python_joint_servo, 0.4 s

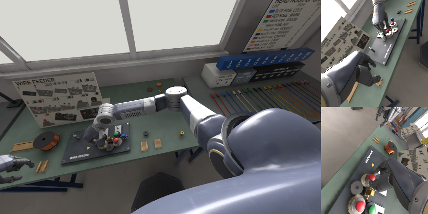R joints 2 68 -89 75 69 -49 -1, 436 172 66, 0 0 -100, 25 97 0, 8, tips 15 31 124, 16 64 125, 7 45 65, -10 42 58, -21 41 52. L joints 89 57 -63 83 87 -94 -64, 400 438 131, 1 -1 -100, -62 78 -1, 17, tips 15 -24 125, 16 -69 126, 7 -43 74, -10 -41 66, -22 -39 59. Torso joints 632. Base. Head -26 52. Camera 101 -31 637, 56 -27 -78, -44 -90 0
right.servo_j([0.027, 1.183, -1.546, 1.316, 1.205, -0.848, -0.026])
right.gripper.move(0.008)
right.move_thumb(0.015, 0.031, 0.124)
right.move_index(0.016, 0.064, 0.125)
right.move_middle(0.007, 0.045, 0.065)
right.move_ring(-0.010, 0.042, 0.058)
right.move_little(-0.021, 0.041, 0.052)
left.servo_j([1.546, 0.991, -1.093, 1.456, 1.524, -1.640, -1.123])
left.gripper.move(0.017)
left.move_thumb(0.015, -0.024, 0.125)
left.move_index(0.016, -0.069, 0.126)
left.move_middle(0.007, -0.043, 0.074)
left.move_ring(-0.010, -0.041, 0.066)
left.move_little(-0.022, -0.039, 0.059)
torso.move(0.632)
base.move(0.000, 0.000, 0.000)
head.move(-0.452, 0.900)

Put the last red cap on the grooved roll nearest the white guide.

right.servo_j([0.031, 1.183, -1.545, 1.317, 1.207, -0.848, -0.031])
right.gripper.move(0.000)
right.move_thumb(0.015, 0.037, 0.122)
right.move_index(0.016, 0.058, 0.124)
left.servo_j([1.546, 0.991, -1.092, 1.455, 1.525, -1.640, -1.124])
left.gripper.move(0.016)
left.move_thumb(0.015, -0.025, 0.125)
left.move_index(0.015, -0.069, 0.126)
left.move_middle(0.007, -0.043, 0.075)
left.move_little(-0.021, -0.039, 0.059)
head.move(-0.450, 0.900)
